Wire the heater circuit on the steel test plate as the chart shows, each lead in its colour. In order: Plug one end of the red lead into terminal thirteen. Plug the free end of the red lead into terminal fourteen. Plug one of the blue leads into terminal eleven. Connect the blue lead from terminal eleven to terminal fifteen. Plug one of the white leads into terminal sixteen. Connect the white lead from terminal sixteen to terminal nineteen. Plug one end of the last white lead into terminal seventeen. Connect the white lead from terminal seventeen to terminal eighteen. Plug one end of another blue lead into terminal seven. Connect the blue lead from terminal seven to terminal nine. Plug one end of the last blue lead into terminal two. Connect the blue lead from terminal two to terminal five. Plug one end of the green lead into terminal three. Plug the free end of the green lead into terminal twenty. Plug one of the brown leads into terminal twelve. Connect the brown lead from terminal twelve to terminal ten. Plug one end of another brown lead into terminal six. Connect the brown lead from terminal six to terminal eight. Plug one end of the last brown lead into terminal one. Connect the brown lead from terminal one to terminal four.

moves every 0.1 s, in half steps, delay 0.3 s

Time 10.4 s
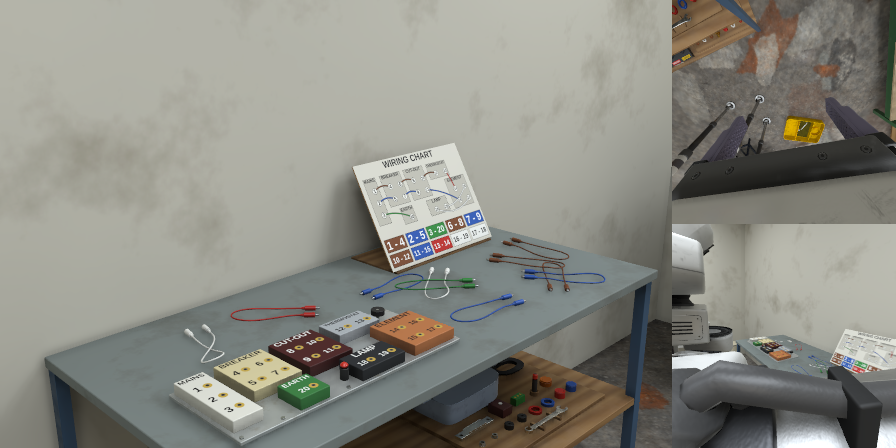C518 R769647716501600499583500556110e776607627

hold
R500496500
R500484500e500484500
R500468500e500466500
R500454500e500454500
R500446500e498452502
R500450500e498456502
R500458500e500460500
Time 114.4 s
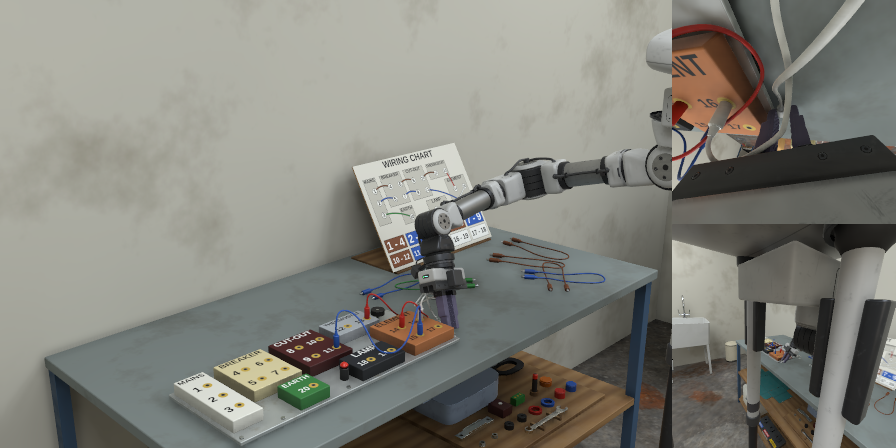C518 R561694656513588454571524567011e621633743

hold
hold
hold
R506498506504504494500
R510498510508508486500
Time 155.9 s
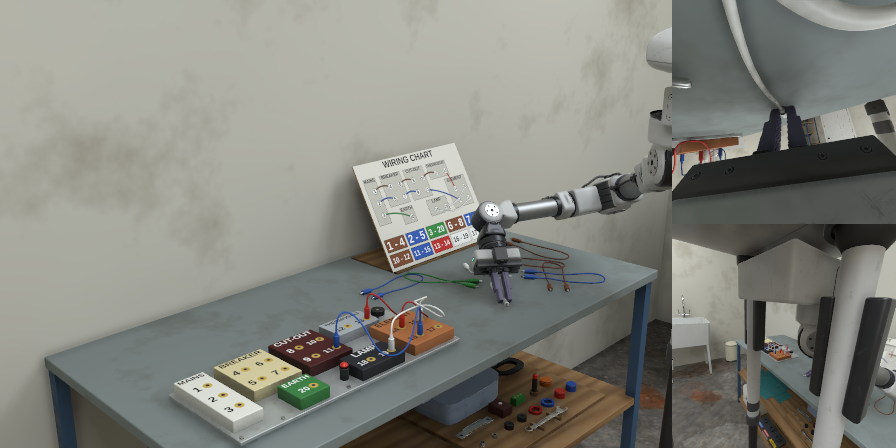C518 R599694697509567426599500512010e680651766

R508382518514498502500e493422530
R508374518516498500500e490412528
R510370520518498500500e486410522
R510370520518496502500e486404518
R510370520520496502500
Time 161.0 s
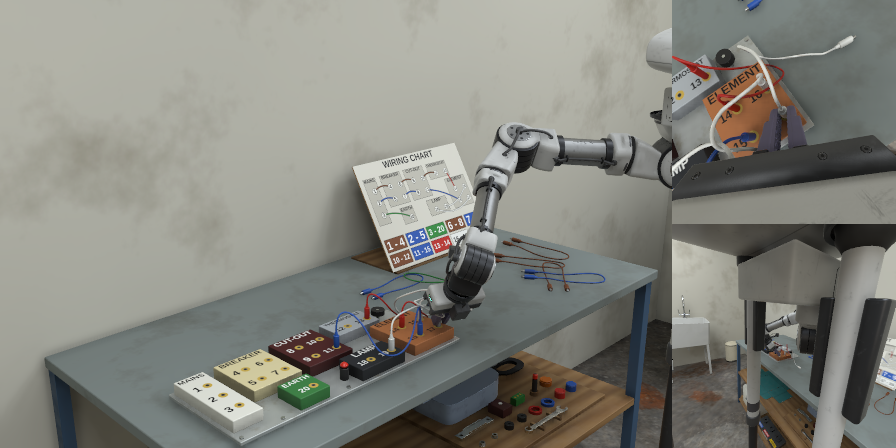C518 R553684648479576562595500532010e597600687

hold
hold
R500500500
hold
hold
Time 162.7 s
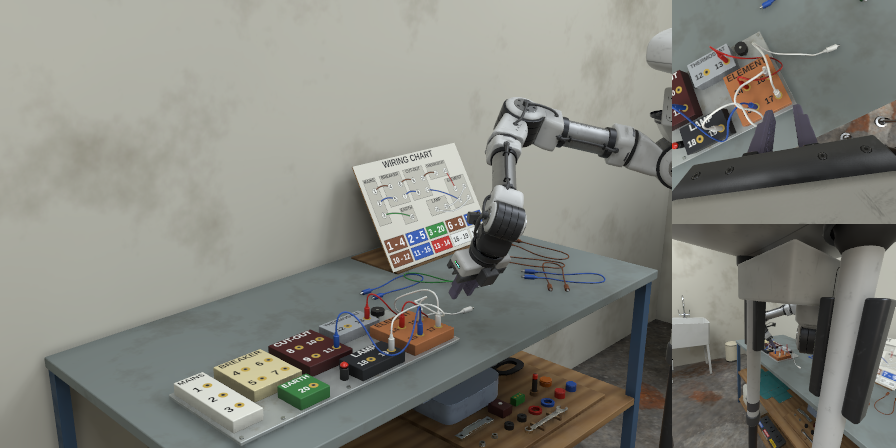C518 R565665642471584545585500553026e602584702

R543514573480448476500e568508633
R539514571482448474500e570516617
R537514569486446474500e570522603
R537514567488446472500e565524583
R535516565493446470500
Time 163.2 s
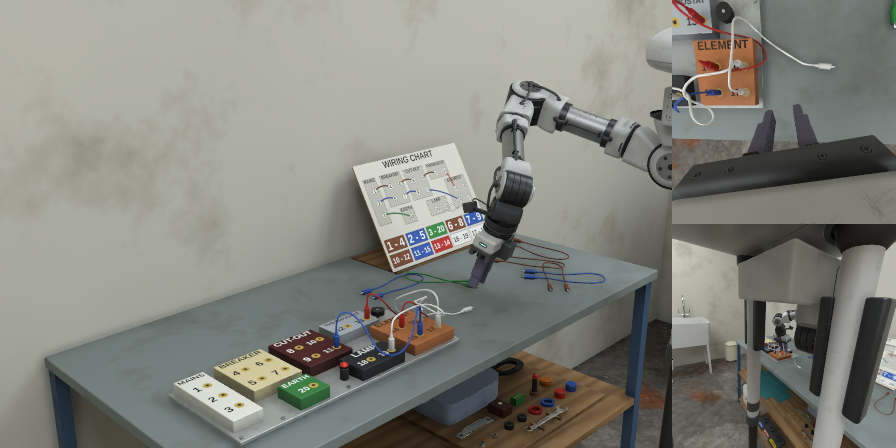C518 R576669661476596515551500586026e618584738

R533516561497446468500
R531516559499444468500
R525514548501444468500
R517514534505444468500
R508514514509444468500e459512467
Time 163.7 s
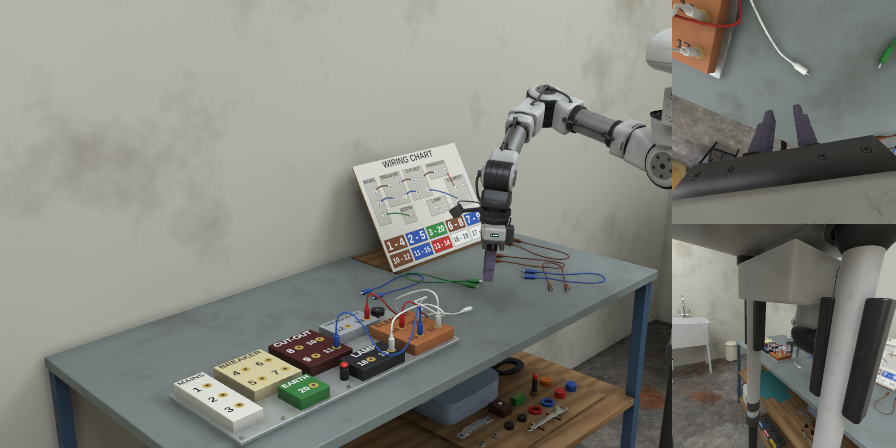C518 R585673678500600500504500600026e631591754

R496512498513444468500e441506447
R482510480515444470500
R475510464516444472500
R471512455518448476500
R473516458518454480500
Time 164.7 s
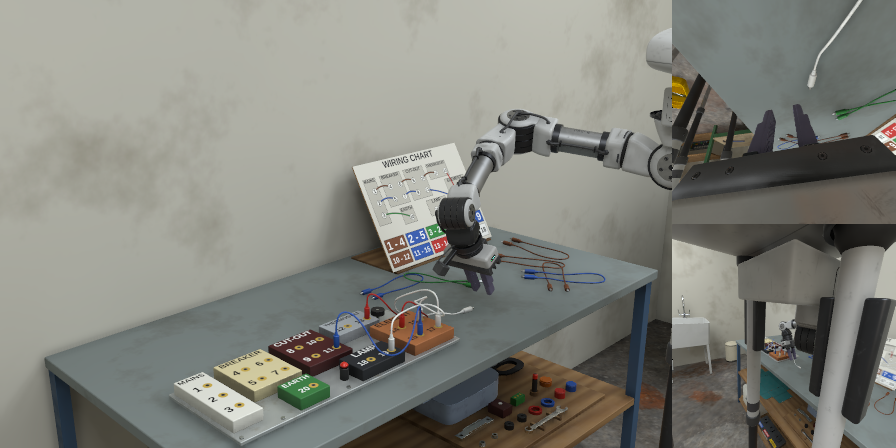C518 R581680673533586538424501565026e605601723

hold
R494506516500508498500
R487514530502514498500
R483524546506522496500
R479532556506526494500
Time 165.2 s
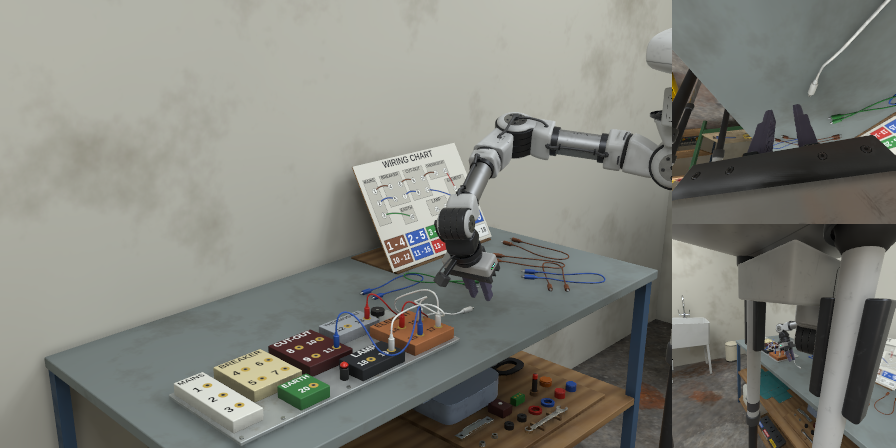C518 R580681673533585541422500563026e605601723

R479538554506524494500e502526508
R485540542504518494500e498524506
R492538522502510498500e498520498
R496534508e498520498
R500526500500500500500e498518496
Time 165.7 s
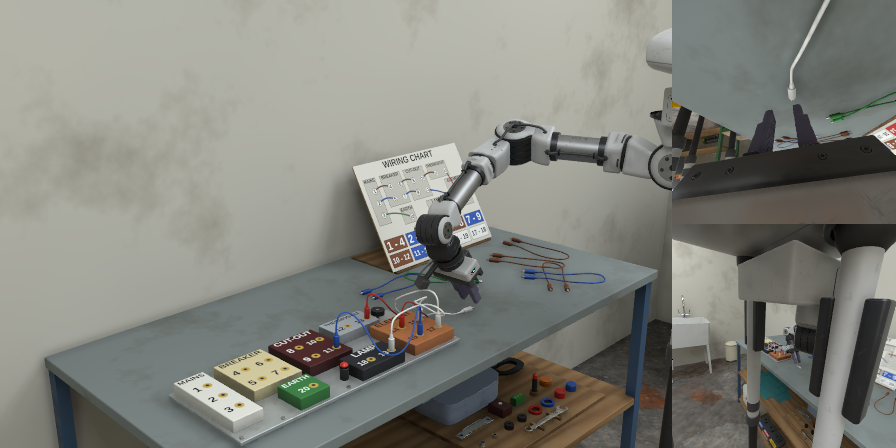C518 R575689685544582537436500577026e606607725

R500518500
R500512500
hold
hold
R500504500498500500474
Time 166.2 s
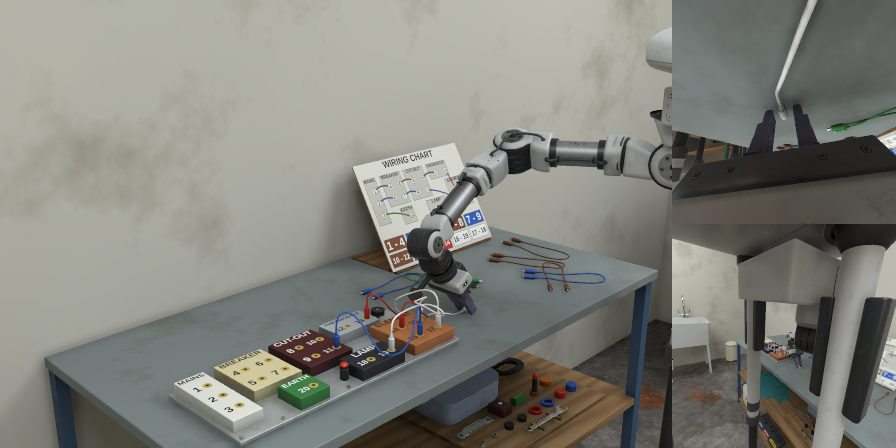C518 R574695687546581536439500579026e605611725

R500502500
hold
hold
hold
hold
R502502498500500500500
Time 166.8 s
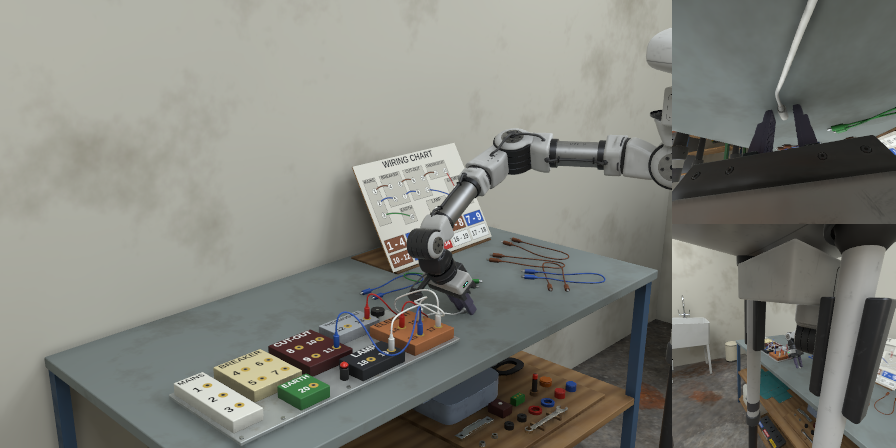C518 R574695687546581536439500579018e605611725

hold
hold
R502480500
R498454496498502500500
R486426484494508508500e508454512
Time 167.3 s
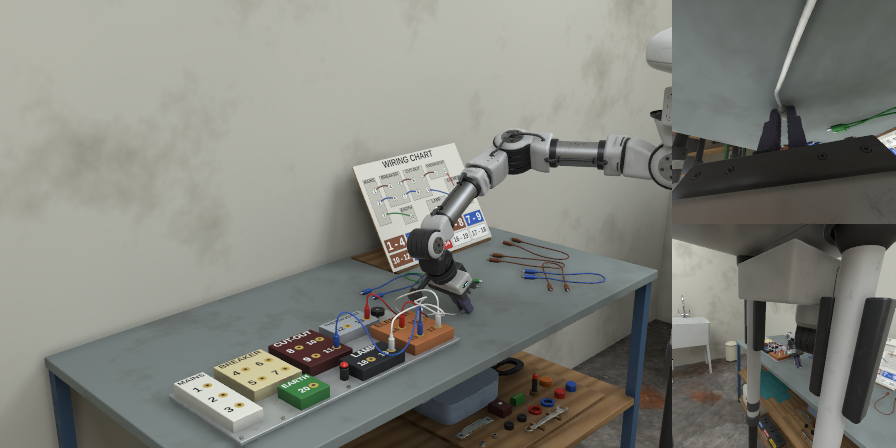C518 R574695687546581536439500579010e605611725

R473410466488516516500e508446510
R459404451484522526500e510444510
R451406441481528530500e512452510
R447414433481530536500e510452504
R443422429483532538500e508460500
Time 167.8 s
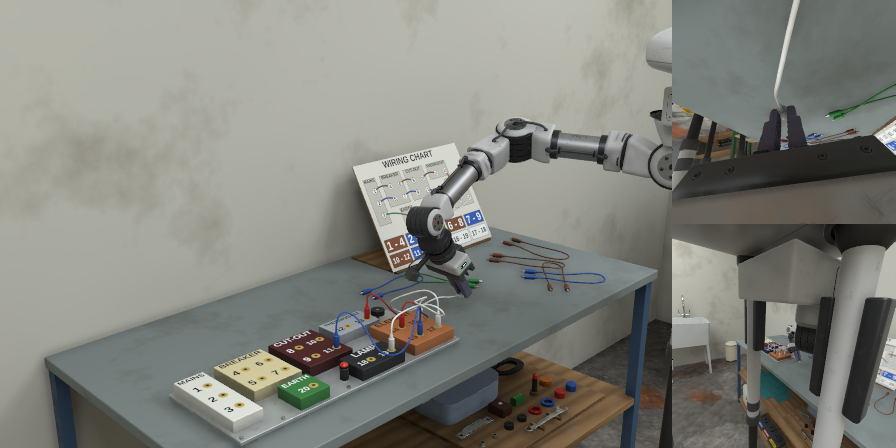C518 R570679682542587527445500583010e607600728

R439436425483534542500e504464494
R437452423485536544500e502470490
R437470421487536546500e496474480
R437484419491536546500e491480470
R435498417495536548500e485480456
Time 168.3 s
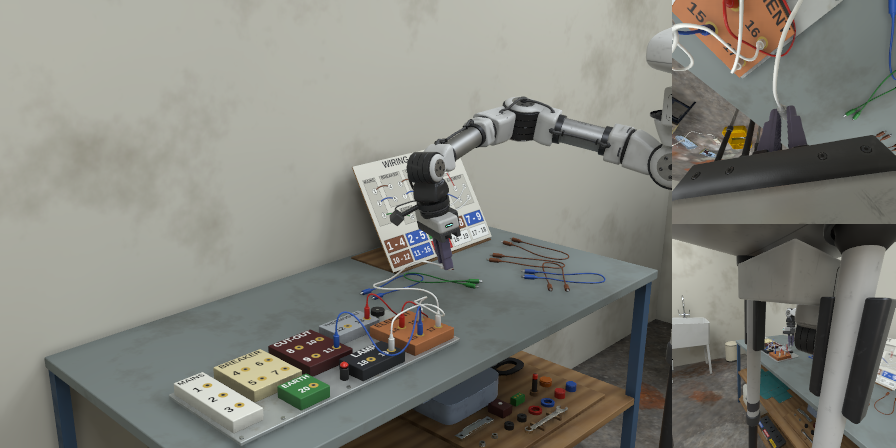C518 R556659663514599505471500596010e609590727

R435504419497534548500e481482444
R437506419501534548500e477484428
R437502419505536548500e476486410
R437492419507536546500e476488392
R437486421511534546500
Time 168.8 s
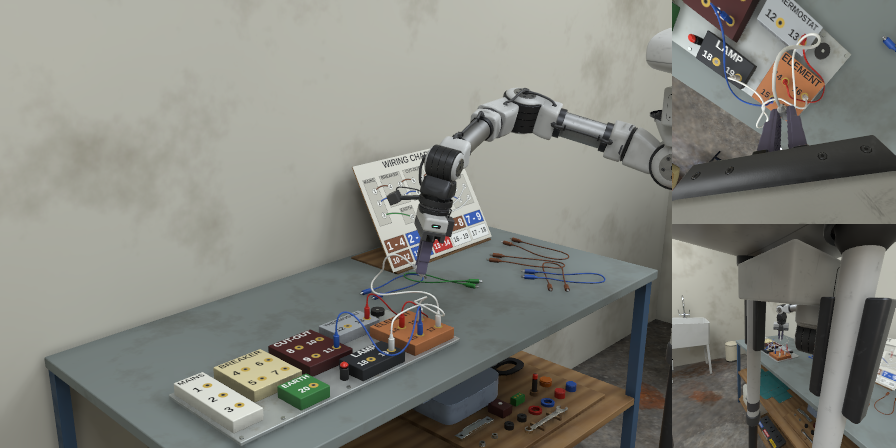C518 R539656642473596501503500600010e605585714

R435482423515534544500
R437490425517534544500
R447530435517530538500e496554360
R461576449515524530500e502578372
R475604470512514518500e504588406
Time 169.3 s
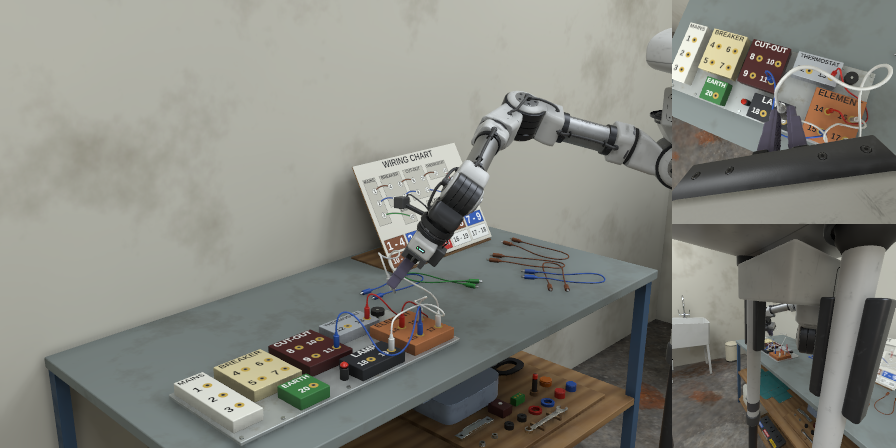C518 R523653621440577522535500594010e599587681

R486608486508508510500e507582442
R494590498
R500564500502500502500
R502534500
hold
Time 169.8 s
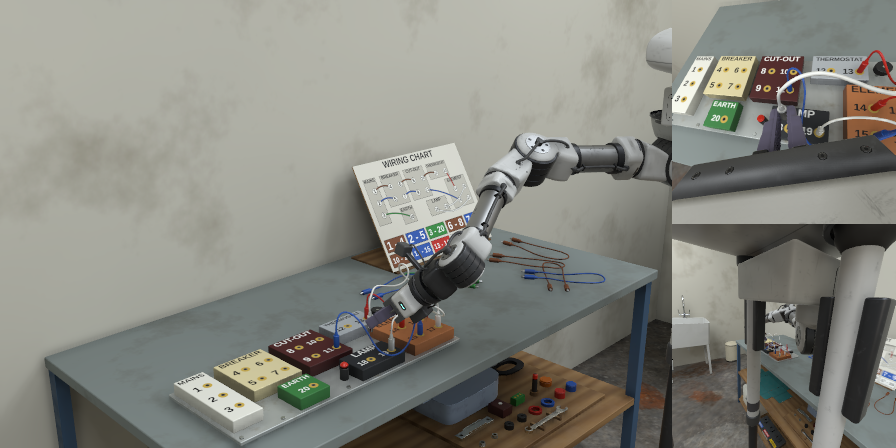C518 R515673611432562539549500587010e600607659

hold
hold
R498510498
R498518496
R500520496
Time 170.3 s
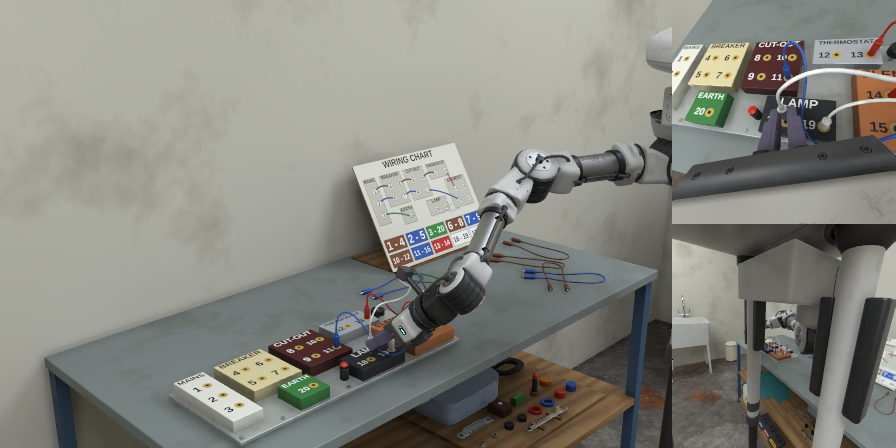C518 R515679611431561539549500587010e600610659

R500514498
R500516500
R500524500
R500532502498500498500
R498538502
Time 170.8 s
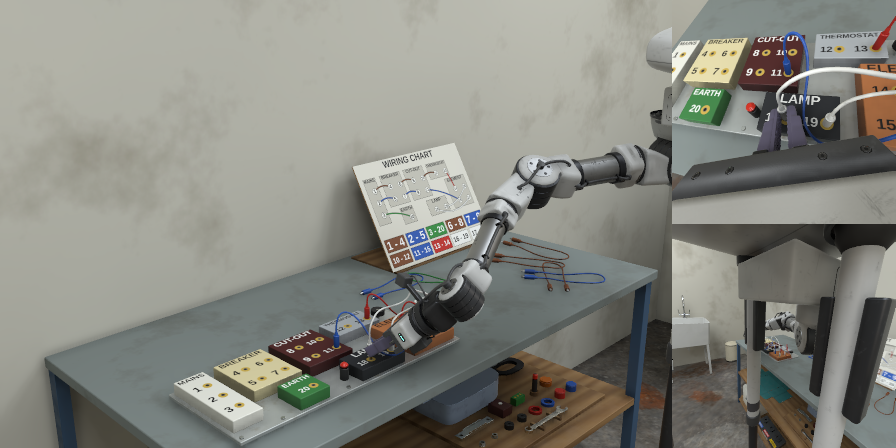C518 R515683610431561539549500587010e601613657

R498536502498500494500
hold
R498526502e500504498
R500520502498498496500
R500514502
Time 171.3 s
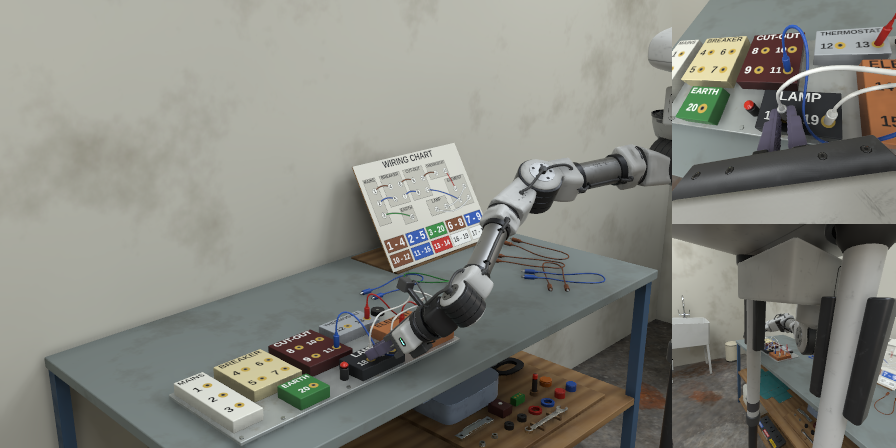C518 R515684610430560540550500587010e602615656

R500508502
hold
hold
R500492500500500498500
R500480500
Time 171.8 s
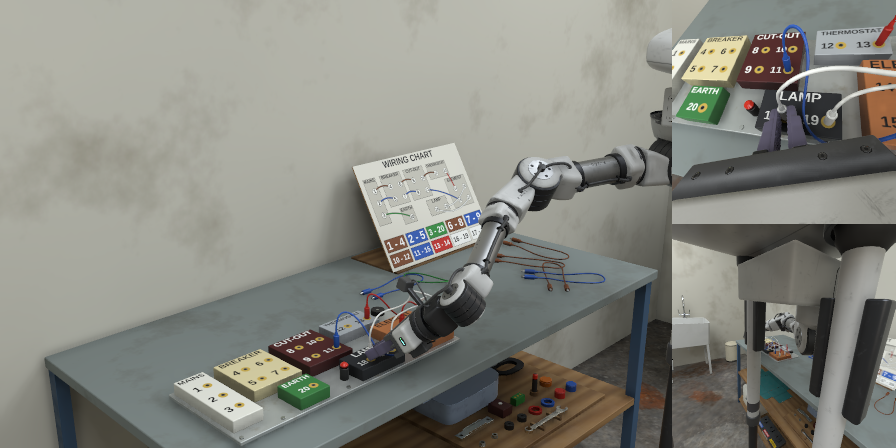C518 R515684610430560539549500587010e601613657

R500476500
hold
hold
hold
hold
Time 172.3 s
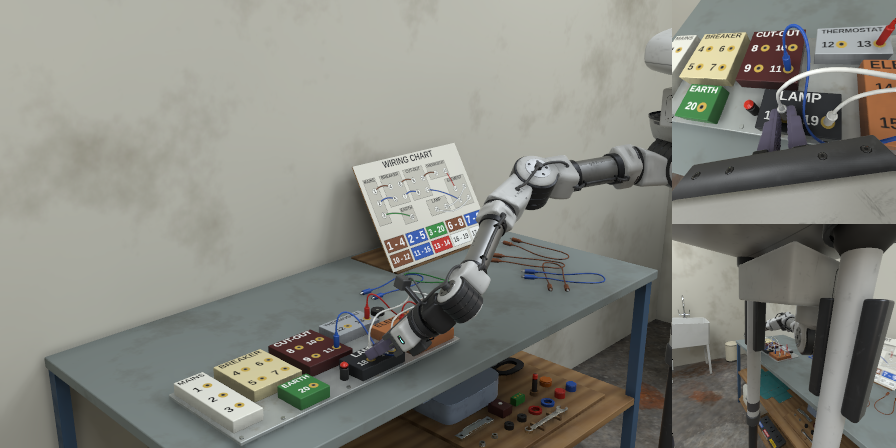C518 R515684610432562538549500587010e601612658

hold
hold
hold
hold
R502506500
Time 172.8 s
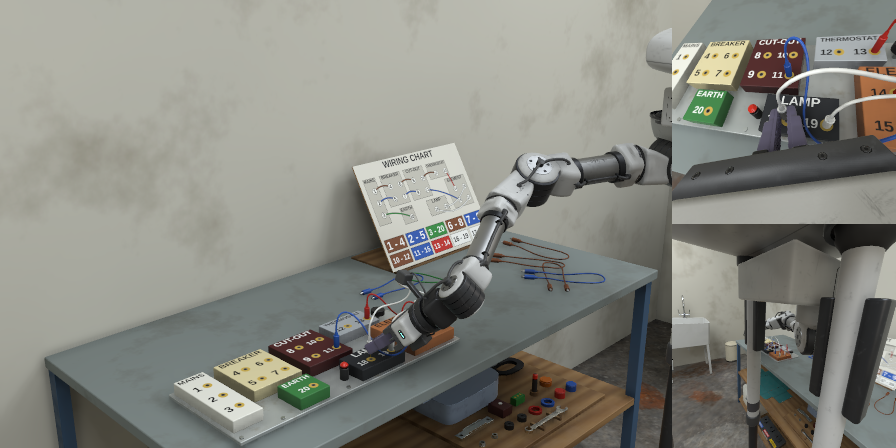C518 R515681610431561539549500587010e601611658

R502510500498500502500
R502516500
R500520502
R500528502498500498500
R500532502498500494500
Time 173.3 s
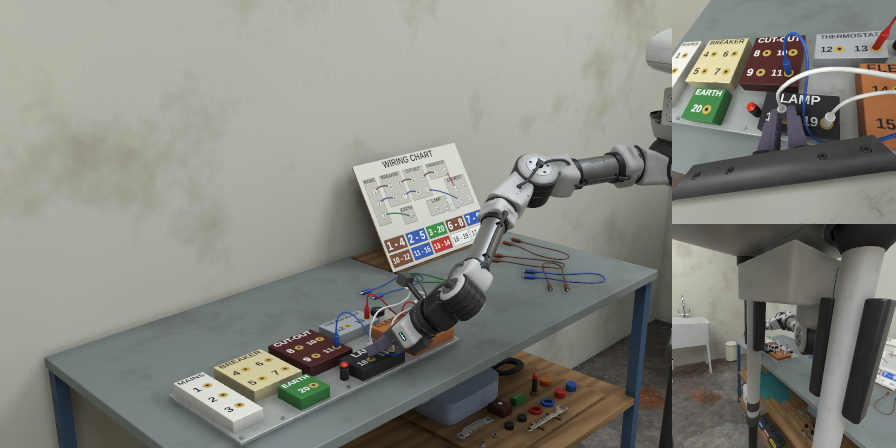C518 R515682610430560538549501587010e601612658

R500532502e502510490
Re502506496
R502518500498500496500
R502512500500500498500
R502506500
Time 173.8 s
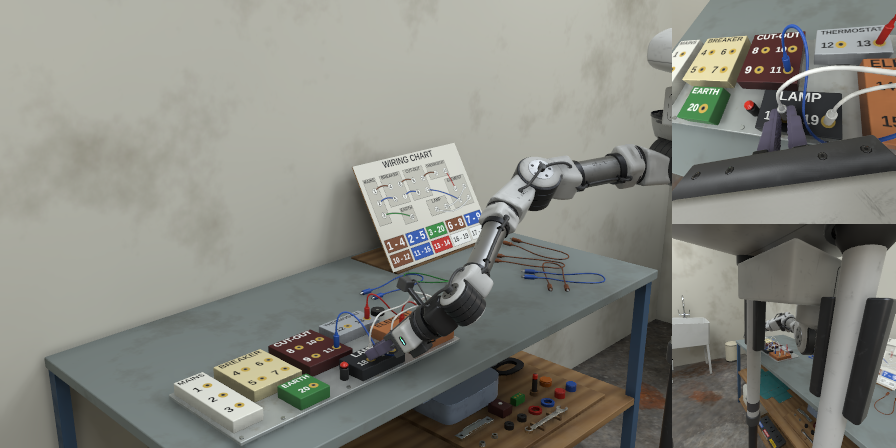C518 R515684610430560538549502587010e601613657

R502500500
hold
hold
hold
hold
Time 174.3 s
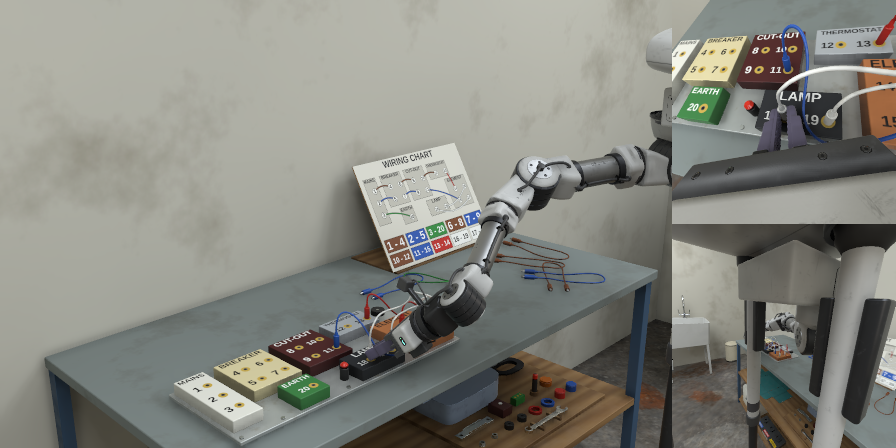C518 R515684610430560538549501587010e601613657

R502498500500500500516
hold
hold
hold
hold
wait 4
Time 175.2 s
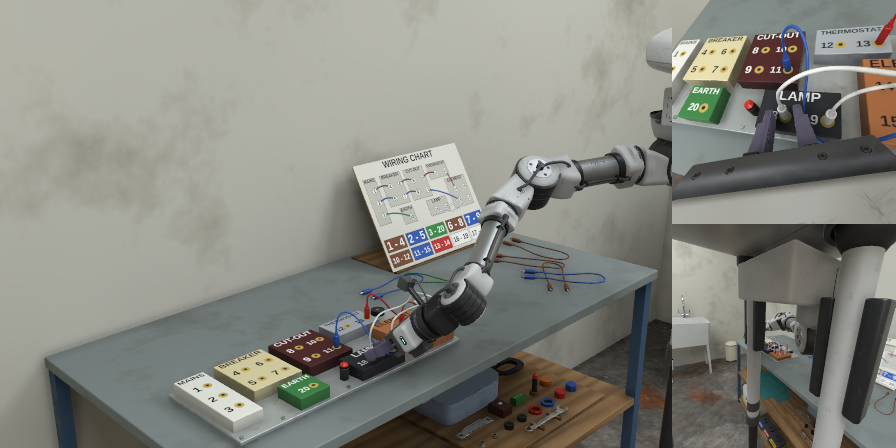C518 R515684610430560538549501587026e601613658

hold
R514486492
R532470481
R555450467e500456498
R569436463500502498500e504442498
R568422481496510490500e502438510
R558414509490522482500e500440526
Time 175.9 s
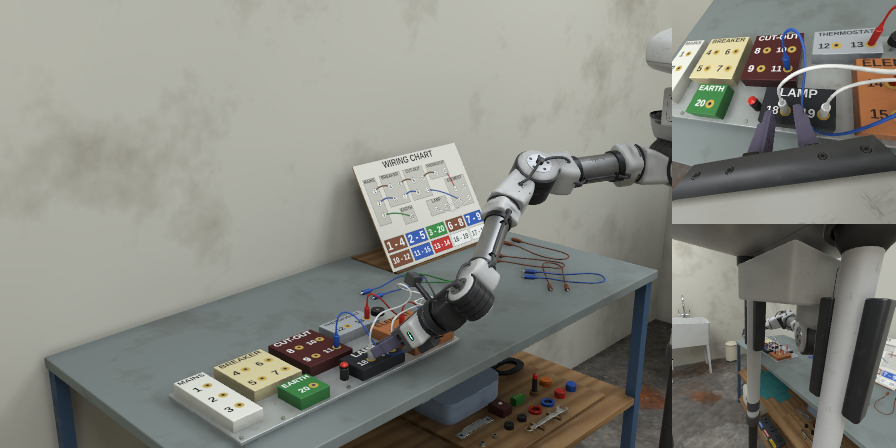C518 R521678607430560538549501587026e601608658

R535416547482532476500e493446546
R515426570478538472500e493456562
R501436586474540472500e493464574
R499444588472542472500e497470576
R498454590470542473500
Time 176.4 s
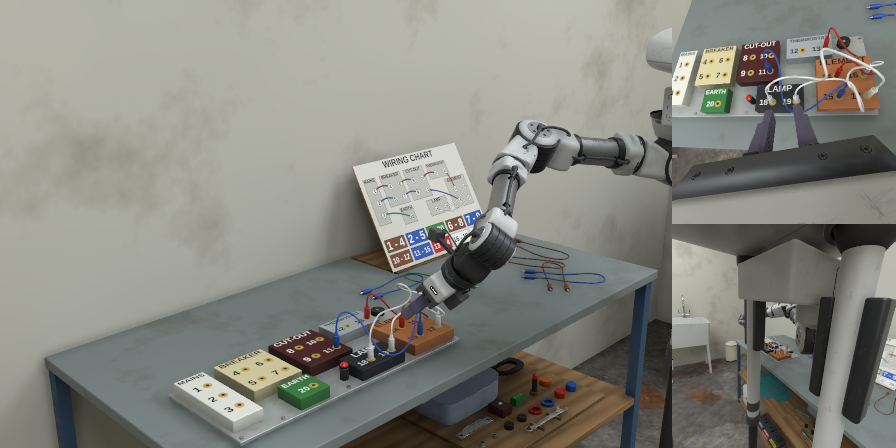C518 R534658612449574543565501576026e600593667

R498464592468542475500
R498478594466542479500
R498490592464542481500
R498502590464542485500e508512600
R498512592462542487500e516512606
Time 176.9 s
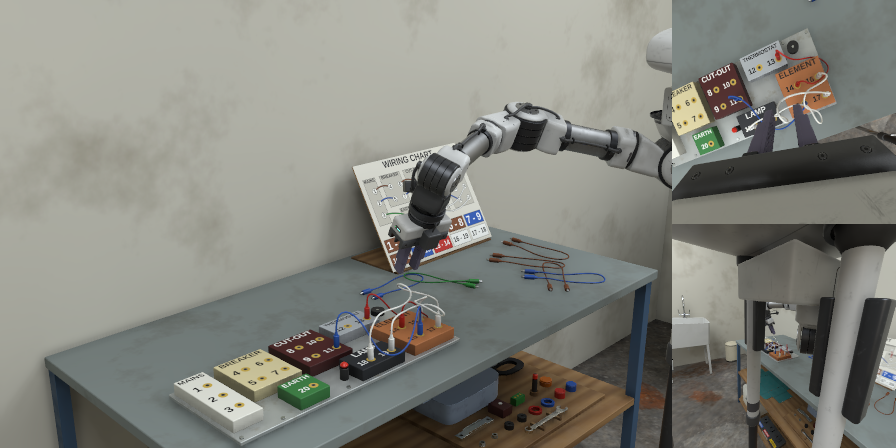C518 R534647636483593532589501546026e599588689

R500518592462542491500e522522612
R498524592462542493500e532530615
R498528590460540497500e538538615
R498530590460540499500
R500534590462540503500
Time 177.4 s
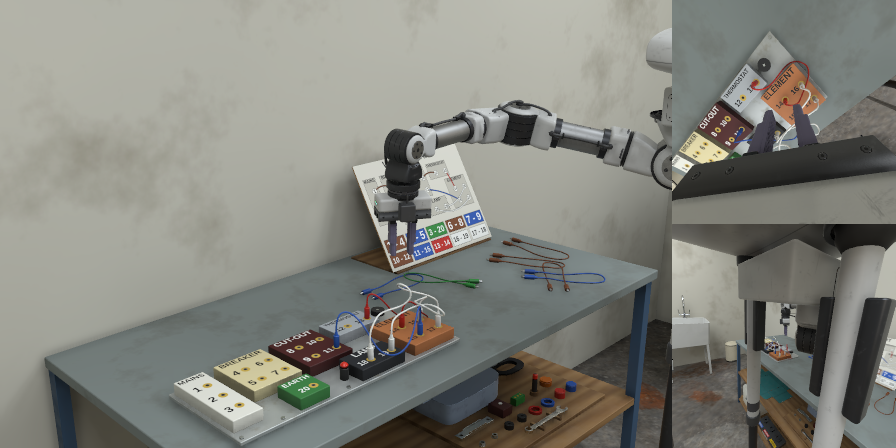C518 R533650660500600501600500509026e604593717

R500538590462540505500
R501538588464540509500
R501540588464540511500e578562589
R501544588464540513500e587564581
R500548590466540515500
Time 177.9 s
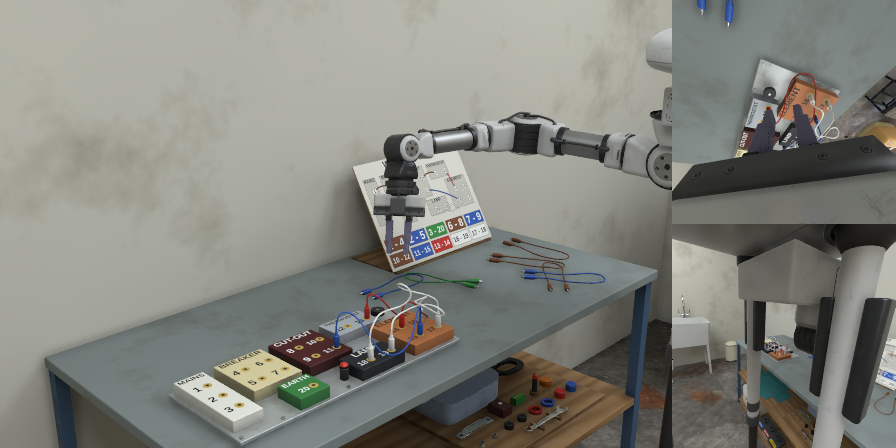C518 R533660683490594468596501473026e619608746

R500550590468540519500
R503552588470540521500
R503554582474538522500
R501552572478532520500e580576517
R501546550484524516500e556558507
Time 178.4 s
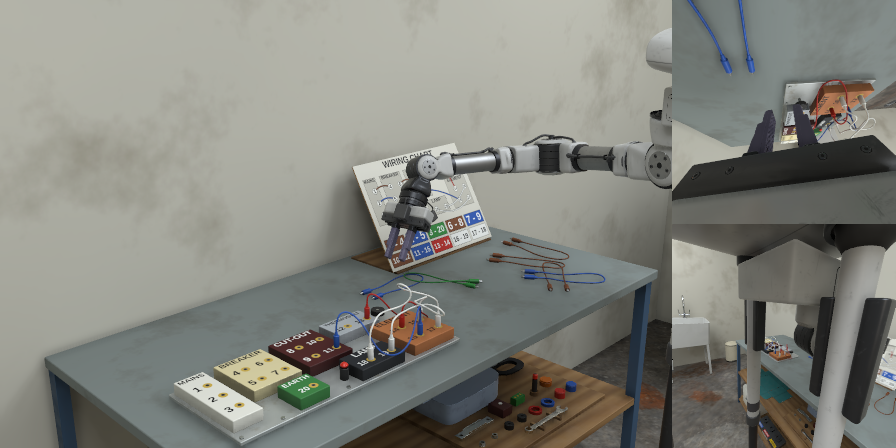C518 R533672707461577449580500440026e643627763

R499538532490514510500e536540501
R500522514496506506500
hold
R500502500
hold
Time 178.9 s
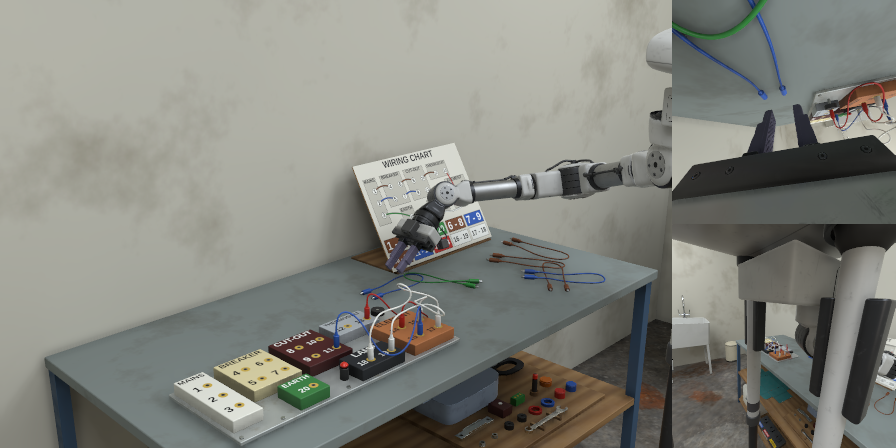C518 R533683719443564449567500426026e656641765

R498502498
R484506484
R469514469
R457526455
R455536453498502500500
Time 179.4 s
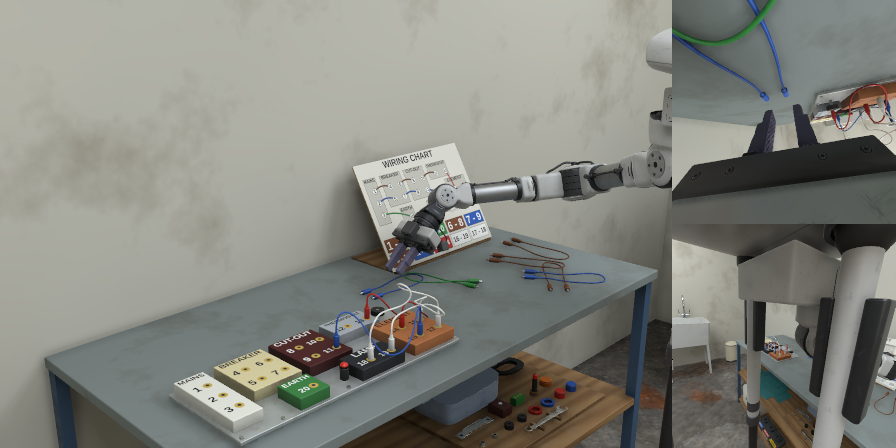C518 R532683718443564449567500426026e655642764

R469542467
R486542488e486516484
R498534498
R500524500
R500512500
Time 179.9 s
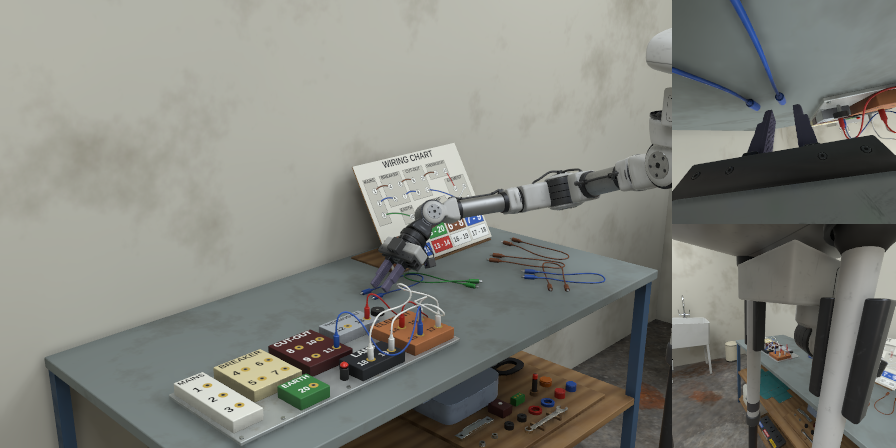C518 R523692709442564448567500425026e646646758

hold
hold
R500502500502500500474
hold
hold
R500500502
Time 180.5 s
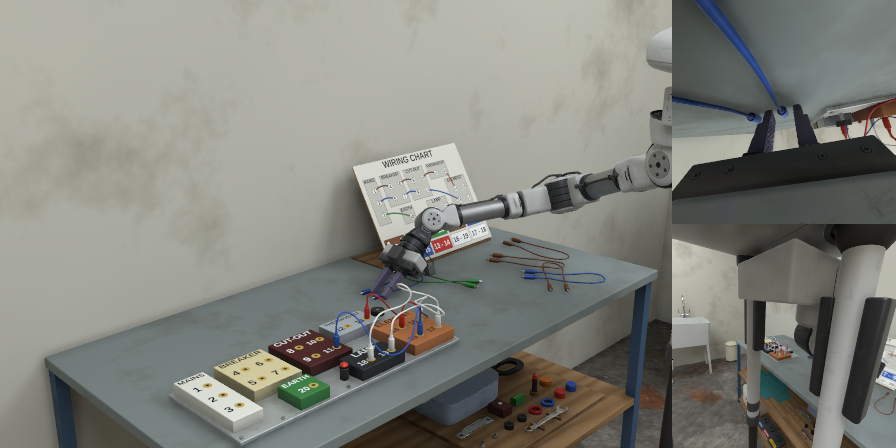C518 R523695709442563448566500425026e646647757

hold
hold
hold
hold
R500478500
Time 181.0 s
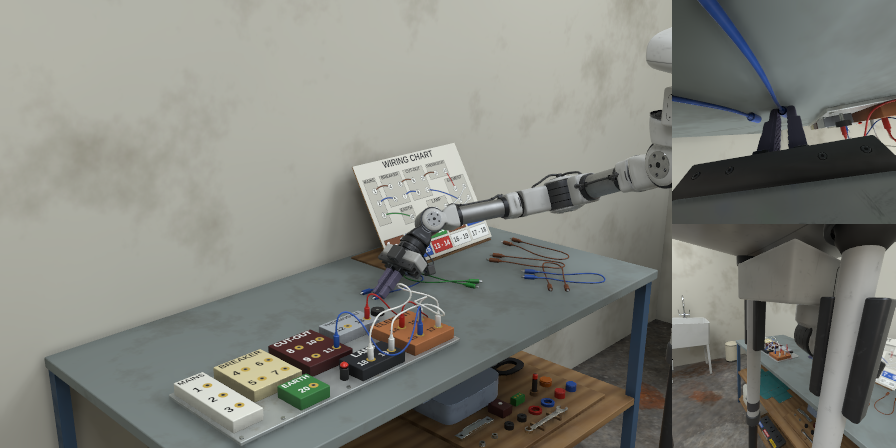C518 R523695709442564449566500425010e646647757

R500452500
R504420504e504458522
R510398508e506444528
R514382510500498500500e510438528
R516374510e510432526
R518370512500498498500e512428524
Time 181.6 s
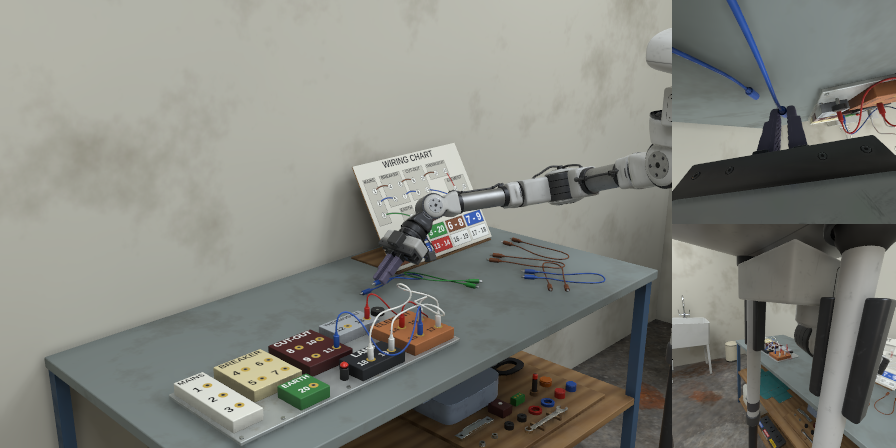C518 R524680710442564449566501425010e647639762

R518370512e506432518
R518370514500498498500e506434514
R520370512e508434512
R520370512e504432508
R518370512502498500500
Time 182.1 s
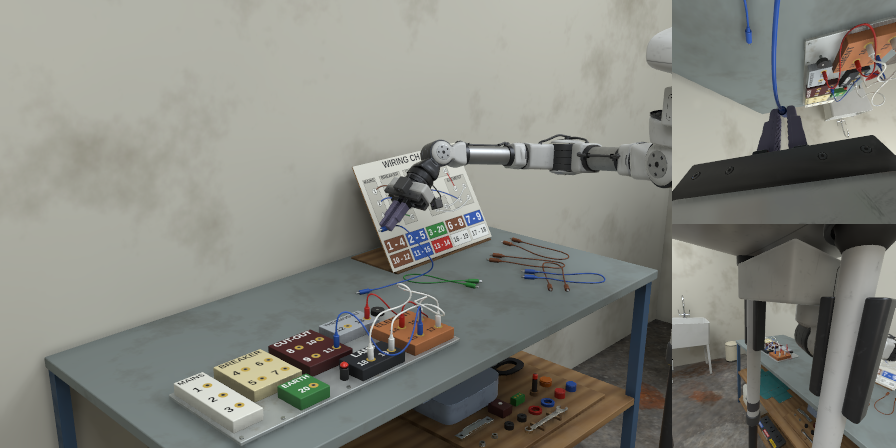C518 R529646713444565449567500426010e649621767

R518370514
R518372512500498498500e498434496
R520372512e500430494
R520372512e498428490
R518380512502498500500e494434486
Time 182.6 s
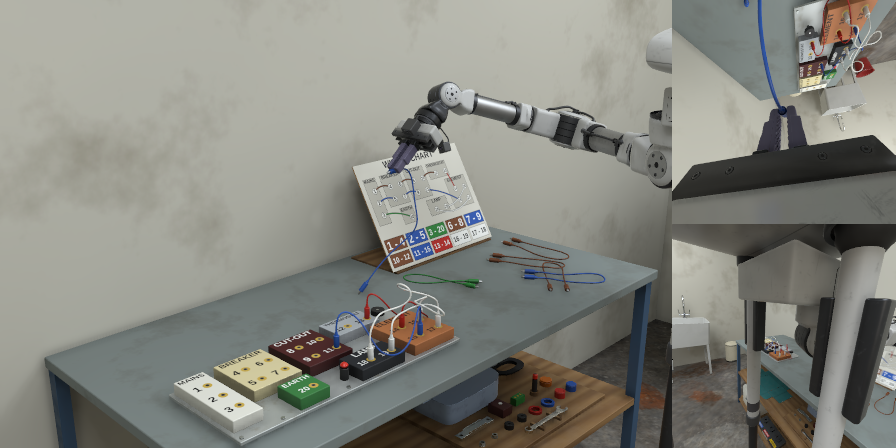C518 R534612716445566449568500427010e650604768

R514394510e492442484
R512418506
R508444506
R504472504
hold
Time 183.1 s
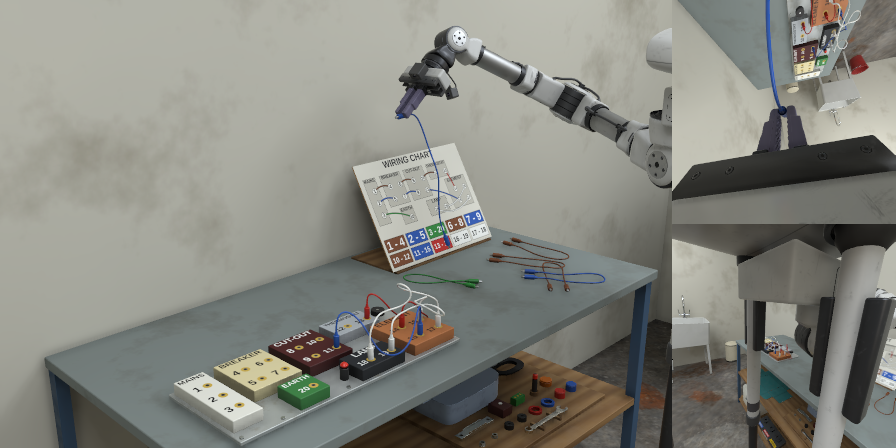C518 R539583719446566449569501428010e649588765

R500500500
hold
R500500500500500498500
hold
hold
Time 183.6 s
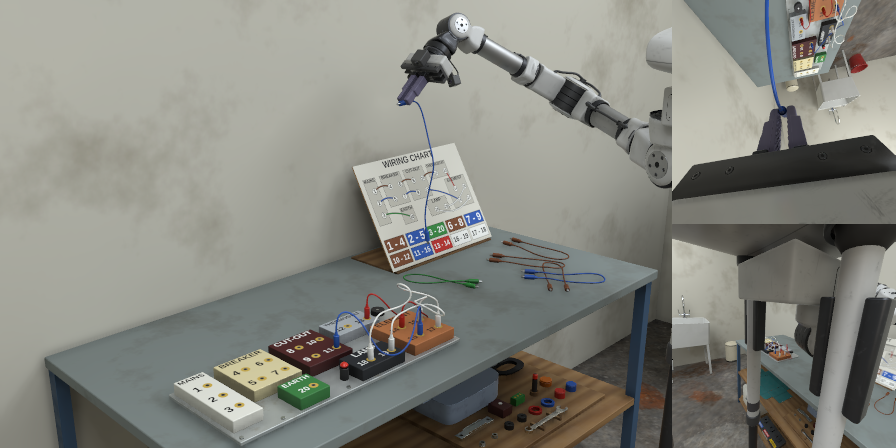C518 R539579719446566449569501428010e649586764

hold
hold
hold
hold
hold
